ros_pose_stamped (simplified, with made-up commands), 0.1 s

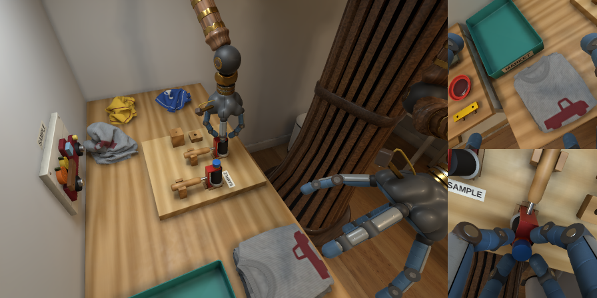R 501 -185 139, 1 0 -100, -67 -75 -1, 37, tips 0 -28 179, 28 0 179, 0 28 179, -28 0 179. L 603 324 276, 62 -29 -73, -16 -96 24, 195, tips 0 110 179, 110 0 179, 0 -110 179, -110 0 179. Base. Camera 923 337 699, -46 -56 -69, -79 61 3
right_pose: {position: {x: 0.5009, y: -0.1852, z: 0.1390}, orientation: {x: -0.935, y: 0.356, z: -0.004, w: 0.001}}
right_gripper: {position: 0.0367}
right_thumb: {thumb_x: 0.0000, thumb_y: -0.0281, thumb_z: 0.1787}
right_index: {index_x: 0.0284, index_y: -0.0004, index_z: 0.1792}
right_middle: {middle_x: -0.0003, middle_y: 0.0282, middle_z: 0.1787}
right_ring: {ring_x: -0.0279, ring_y: 0.0001, ring_z: 0.1786}
left_pose: {position: {x: 0.6033, y: 0.3245, z: 0.2756}, orientation: {x: 0.929, y: -0.034, z: 0.340, w: 0.143}}
left_gripper: {position: 0.1954}
left_thumb: {thumb_x: 0.0000, thumb_y: 0.1098, thumb_z: 0.1788}
left_index: {index_x: 0.1098, index_y: 0.0000, index_z: 0.1788}
left_middle: {middle_x: 0.0000, middle_y: -0.1098, middle_z: 0.1788}
left_ring: {ring_x: -0.1099, ring_y: 0.0000, ring_z: 0.1788}
base: {forward: 0.0000, left: 0.0000, turn_left: 0.000}

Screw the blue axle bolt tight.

right_pose: {position: {x: 0.5011, y: -0.1850, z: 0.1392}, orientation: {x: -0.963, y: 0.268, z: -0.003, w: 0.001}}
right_gripper: {position: 0.0365}
right_thumb: {thumb_x: 0.0000, thumb_y: -0.0279, thumb_z: 0.1788}
right_index: {index_x: 0.0280, index_y: -0.0004, index_z: 0.1787}
right_middle: {middle_x: -0.0003, middle_y: 0.0277, middle_z: 0.1787}
right_ring: {ring_x: -0.0275, ring_y: 0.0001, ring_z: 0.1787}
left_pose: {position: {x: 0.6034, y: 0.3252, z: 0.2752}, orientation: {x: 0.929, y: -0.034, z: 0.340, w: 0.144}}
base: {forward: 0.0000, left: 0.0001, turn_left: 0.000}
